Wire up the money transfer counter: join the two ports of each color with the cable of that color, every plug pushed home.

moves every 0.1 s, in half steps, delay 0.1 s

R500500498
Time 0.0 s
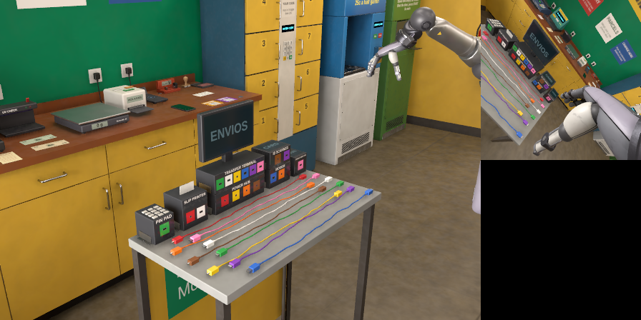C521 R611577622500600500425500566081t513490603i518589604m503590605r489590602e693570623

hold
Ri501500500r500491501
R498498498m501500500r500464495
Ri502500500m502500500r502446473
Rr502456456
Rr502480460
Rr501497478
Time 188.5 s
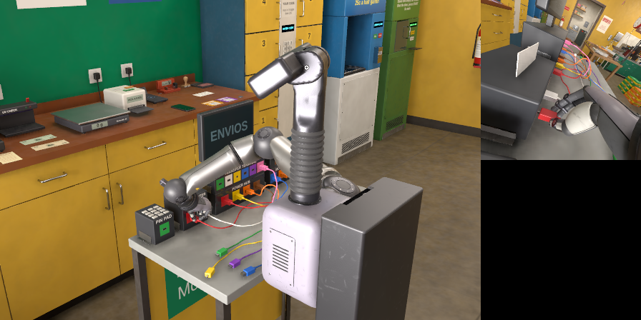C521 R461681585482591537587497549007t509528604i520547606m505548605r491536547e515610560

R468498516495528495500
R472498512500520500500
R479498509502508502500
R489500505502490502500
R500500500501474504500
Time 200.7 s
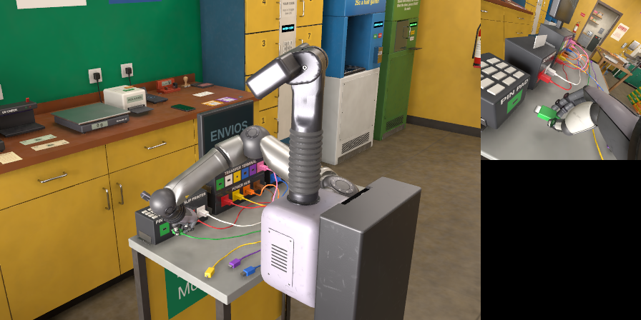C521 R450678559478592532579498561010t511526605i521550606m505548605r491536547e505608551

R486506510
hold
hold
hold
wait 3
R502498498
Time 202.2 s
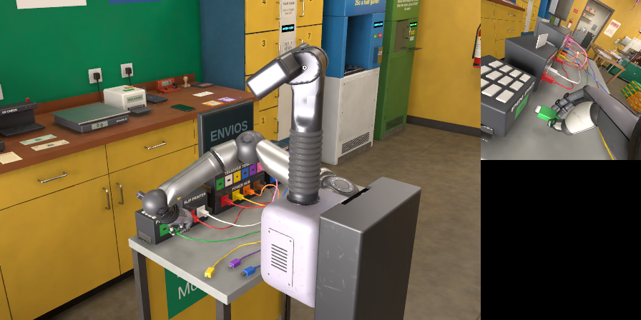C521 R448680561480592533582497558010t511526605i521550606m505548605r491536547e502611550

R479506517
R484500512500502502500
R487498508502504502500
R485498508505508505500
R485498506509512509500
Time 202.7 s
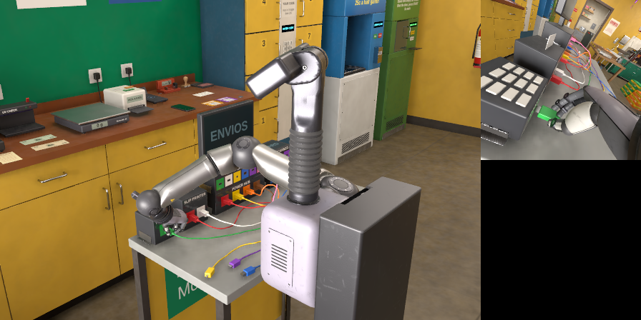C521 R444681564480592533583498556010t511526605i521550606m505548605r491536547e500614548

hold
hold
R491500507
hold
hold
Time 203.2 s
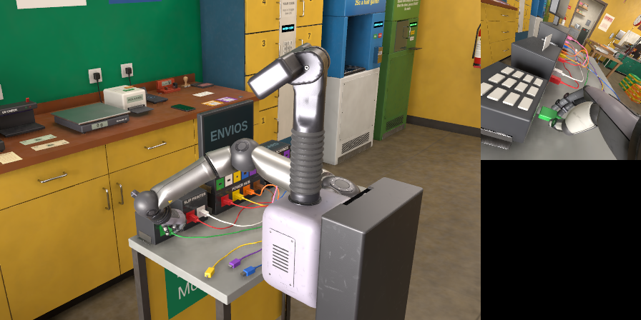C521 R443681564479590537585499552010t510527605i521550606m505549605r491536547e499614547

R483500510498510498500
R474498513495520495500
R468498516493528495500
R465498517496528497500
hold
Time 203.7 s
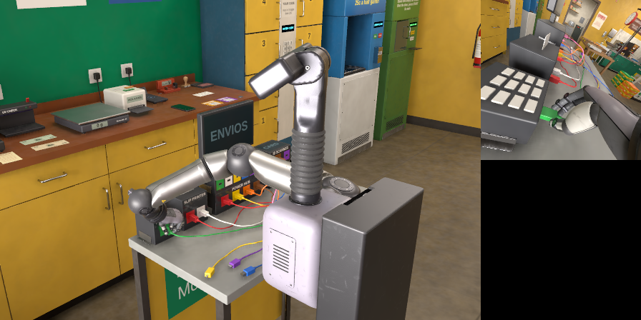C521 R441681565485592536590498544010t509529604i521551607m505550605r491536547e496618544

hold
R489500507502490502500
R499502504503476505500
R510502499507464507500
R517502496509462509500
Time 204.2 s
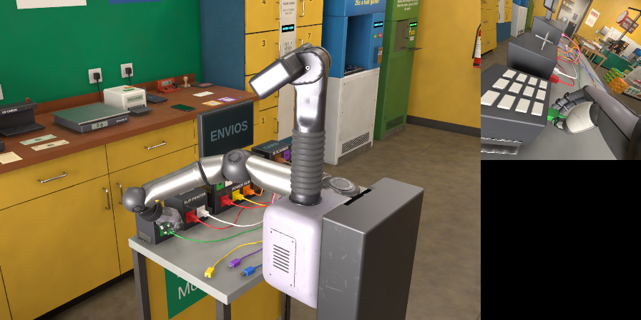C521 R441681566487592536591497541009t507532603i521553607m504554606r491536547e494619542

R515502496507470507500
hold
Rt504517494i497487495m500490496
Rt503515495i497489496m500492497
Rt503517494i497488496m499491496
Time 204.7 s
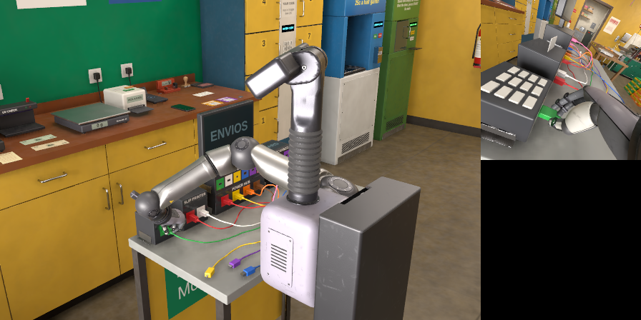C521 R442681565477590536582498557010t511528605i521551607m505549605r491536547e500613548

hold
Rt502515495i498490497m499493497
Rt502507498i499497498m500500499r500499503
R502498498t502497500i499505499m500507500r500499504
Rt501493500i500507499m500509500r500497506
R502496498t501493499i499507499m500509500r500498506
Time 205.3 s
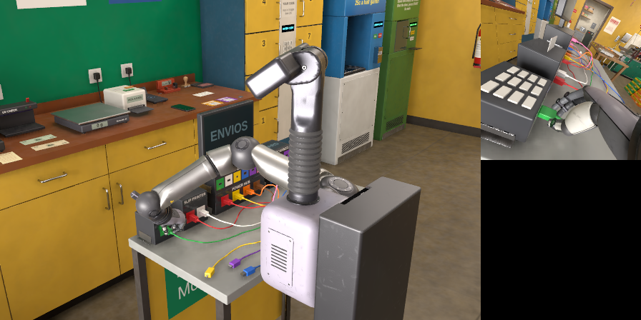C521 R442681565477590536582498557015t512525605i520553606m505552605r491535550e500613548

R503494496m500505500r500499505
R505486493t500498500i499502500
R510476489r500501501
R519454482500496500500
R528428474500488500500
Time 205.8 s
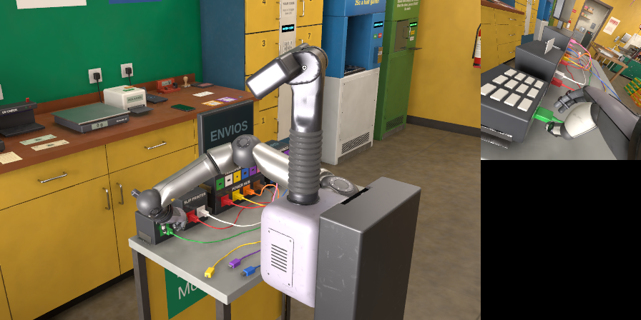C521 R444679564477590537582498557027t512519605i520559605m505559605r491534556e501612548

R539408465500476500500
R548402458500468498500e563412515
R553406453500462498500e568408505
R555414451498462498500e570416502
R546434458498468498500
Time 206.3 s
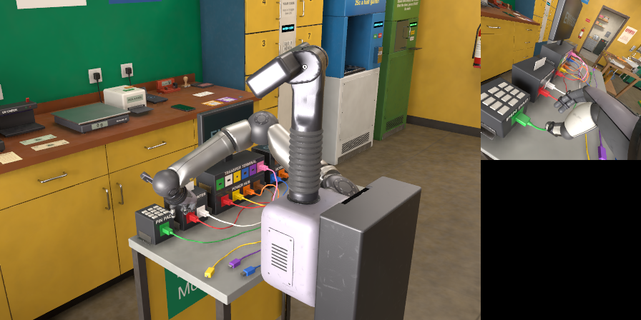C521 R453659555469590530567498574027t512519605i520559605m505559605r491534556e514593551

R528460474
R512484487500492498500
hold
hold
hold
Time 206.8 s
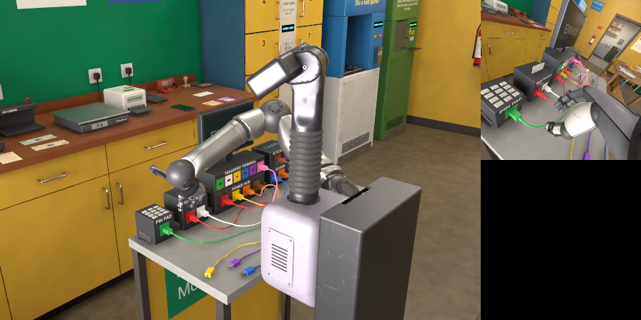C521 R457654552468591527561498579027t512519605i520559605m505559605r491534556e519589551

B499499500
B496491500
B491477501
B485463501
B481456501
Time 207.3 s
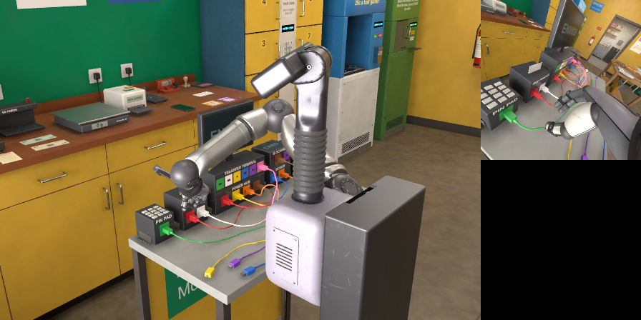C521 R461654554468591528561497579027t512519605i520559605m505559605r491534556e523589553

B480455501
B483461502
B489474501
hold
hold
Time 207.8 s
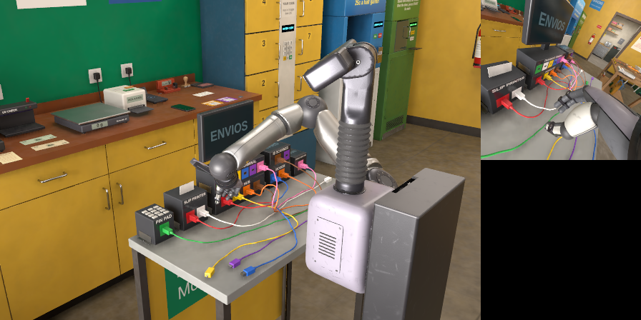C521 R483654563467591527560498580027t512519605i520559605m505559605r491534556e543589562

R491504493 B500500500
R495514479500492500500
R503526466500482500500
R497528459500470498500
R491526460500460498500
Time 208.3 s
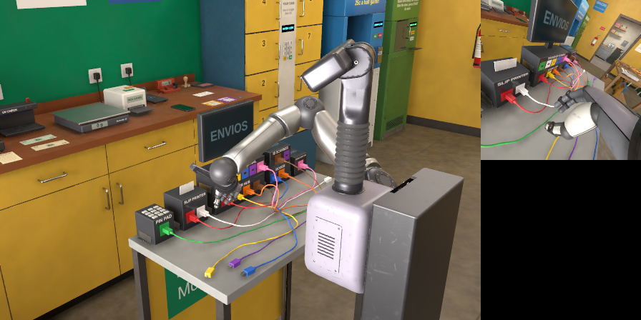C521 R481657559466591525556498583027t512519605i520559605m505559605r491534556e542589561

R492520469500456498500
R498518473498454498500
R497518475498454498500
R495518475500454498500
R493518475500454498500
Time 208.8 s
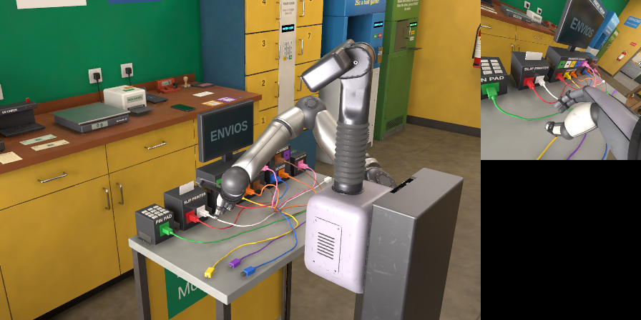C521 R480661553462591513526497596027t512519605i520559605m505559605r491534556e544589563

R493518475500454498500
R495516475500454498500
R495518475500454498500
R495518475501454496500
R495518475501454496500
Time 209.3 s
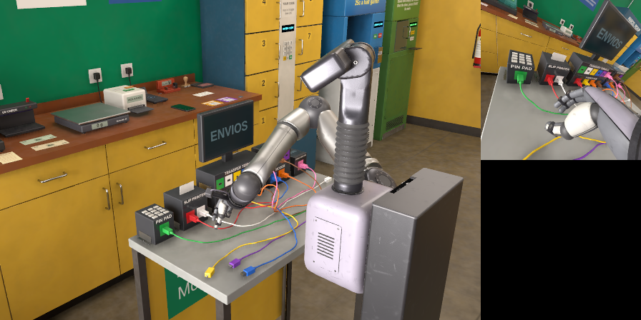C521 R479665547461592500493496600027t512519605i520559605m505559605r491534556e547590565

R493518475500454498500
R493518475498454498500e519516521
R493518475498454498500
R494518473498454498500
R494516473500454498500
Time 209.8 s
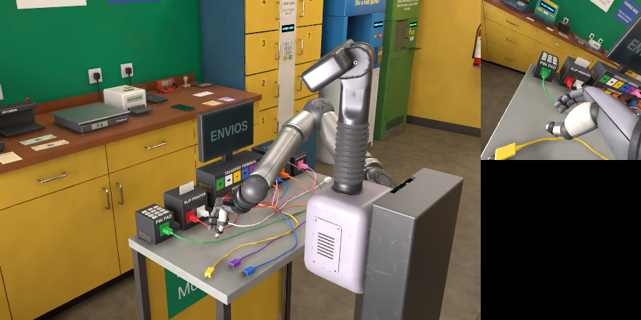C521 R477670541466593486456498590027t512519605i520559605m505559605r491534556e552593569

R494516473500454498500
R493518475500454498500
R493518475500454498500
R493518475500454498500
R493518475500454498500
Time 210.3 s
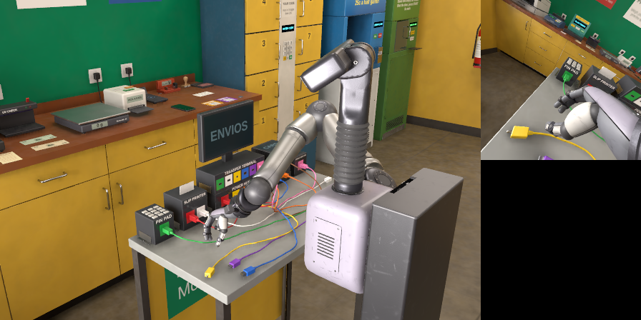C521 R476674536474593476429498570027t512519605i520559605m505559605r491534556e554595572

R493518475500454498500e505512509
R493516477500456498500e501510506
R494510483500468498500e499506504
hold
R499502494
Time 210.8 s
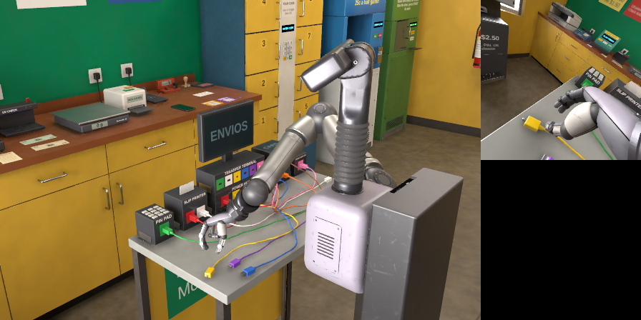C521 R475677532483594470413499548027t512519605i520559605m505559605r491534556e554596573

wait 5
R498500498
hold
hold
hold
R505510495498502500500
R507520491
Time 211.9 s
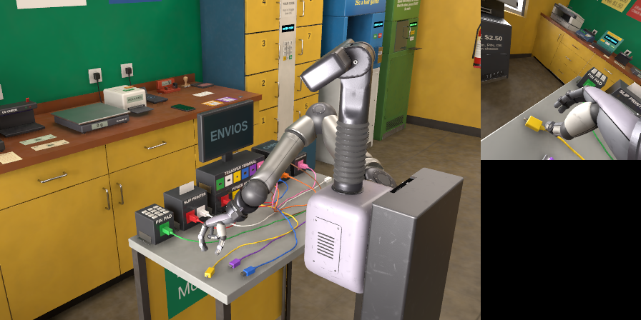C521 R475678531483594470412500548027t512519605i520559605m505559605r491534556e553597573

R507520491498502498500
hold
hold
hold
hold
R499512494
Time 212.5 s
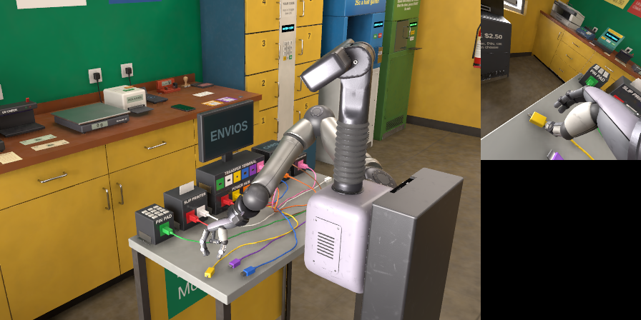C521 R476680530483594469413501549027t512519605i520559605m505559605r491534556e552599573

R499524492502498502500
R498540488
R496546487
R497542490500500500500
R499530494
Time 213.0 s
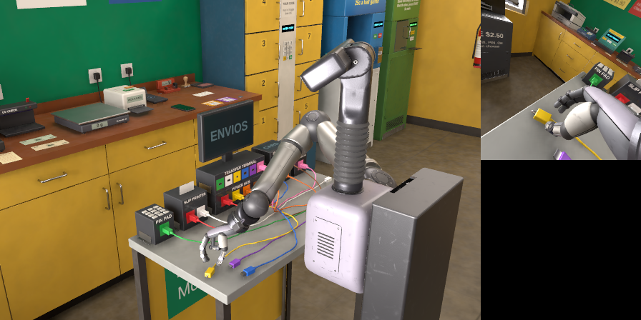C521 R476687529483594469412500548027t512519605i520559605m505559605r491534556e549605574

R500516498
Rt500505500i500496500m500496500
Rt500506500i500495500m500495500
R498502498t500506500i500495500m500495500
Rt500506500i500495500m500495500
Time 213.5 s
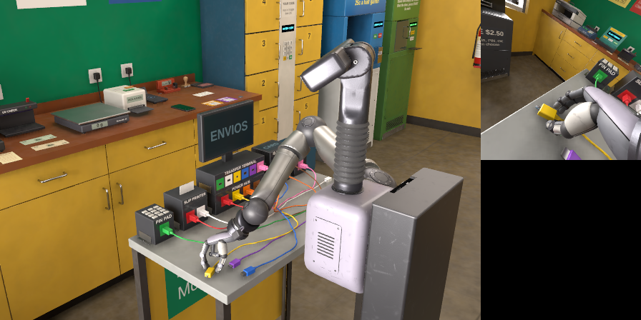C521 R476690528483594469413500548021t512523605i520556605m505556605r491534556e548607575

R498500498t500505500i500495500m500495500
Rt500501500i500498500m500495500
Rt500500499i500500499m500495500
Rt500502499i500498499m500499500
R500498498t501511497i499494498m500498498r500500499
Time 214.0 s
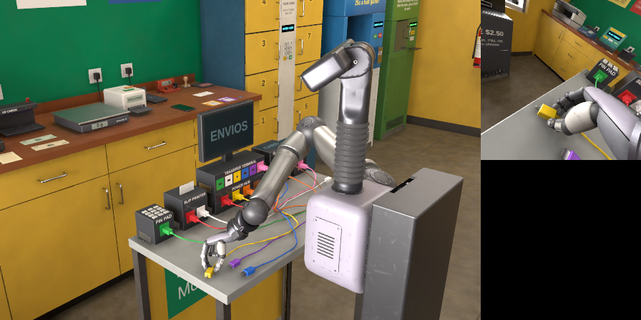C521 R475690528483594469413500548014t512525605i520553605m505549606r491534556e548607575

R500496498t502518495i499491498m500496497r500500497
R500492498m500495497
R500482498m500494498
R500472498r500500498
R500456498r500500498
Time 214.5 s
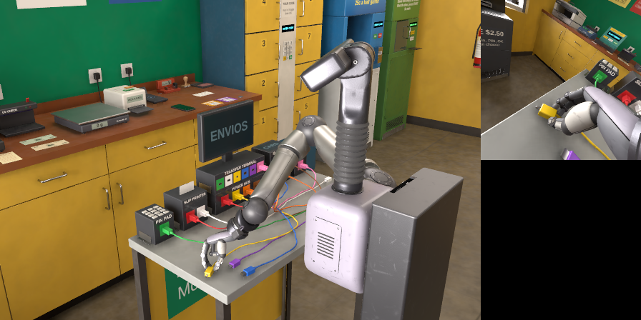C521 R475689528483594469413500548011t512528605i520553606m505550605r491534553e548606574

R500448498t502516494i498490497m499493497r500500498e519462493
R500458498r500500498
Rt502517494r500500498
Rr500501498
Rr500501498
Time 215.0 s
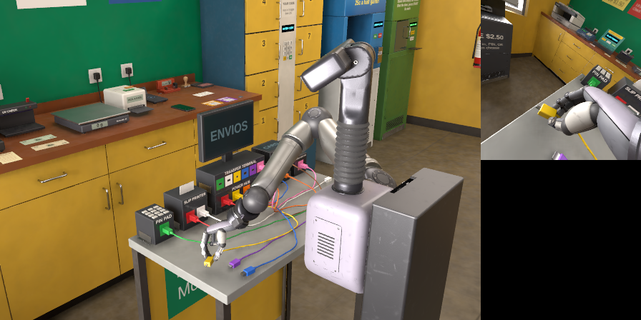C521 R476681528483594469413500548011t512528605i520553606m505550605r491534550e551600573

Rt502518494r500501498
Ri499489496m500492496
R503484505500508500500t502519493r500501499
R510456517500520500500i498489496
R516432528502534500500
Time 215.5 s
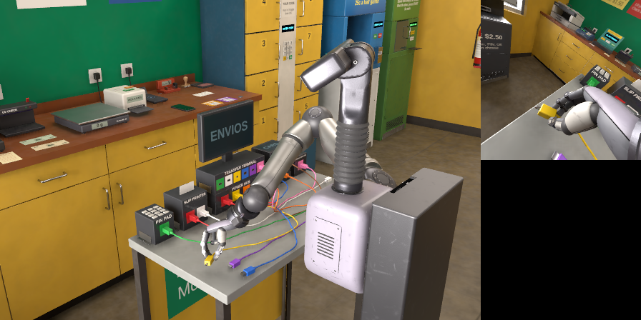C521 R476680529482594470414500550010t512528605i521552606m506550605r491536547e551599573

R521420535502542500500t502520492
R525422538502546500500
R526426544500546500500
R529434552500546498500
R532446559500546498500
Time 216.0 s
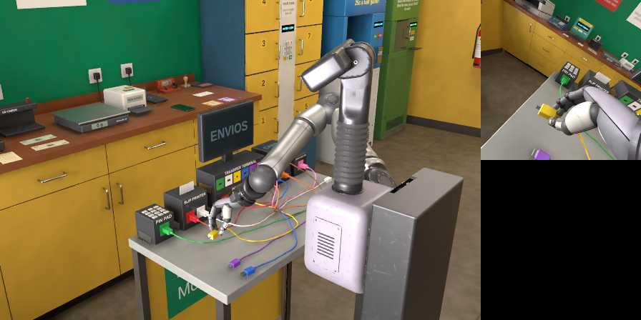C521 R481663539473594478436500576010t512528605i520553606m506550605r491536547e563587570

R535458565502548498500e549486499
R539472572502548500500e546496504
R540484574502548500500
R542492576502546500500
R542498576502546500500
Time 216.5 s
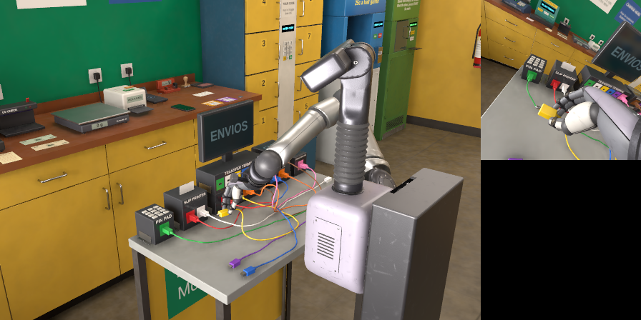C521 R488657553467594488463499593010t512528605i520553606m506550605r491536547e571585570

R542498578502546498500
R540500578500548498500
R540498576500548500500
R540500576502548500500
R540498576502546500500
